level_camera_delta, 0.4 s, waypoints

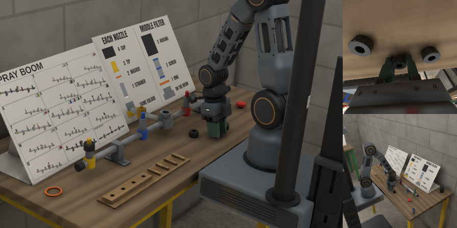R 189 780 1635, 15 98 -11, 59 0 81, 31. Base. Camera 798, 2 41 91, 100 -5 0

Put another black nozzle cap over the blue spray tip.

R500500500500499500469 B500500500
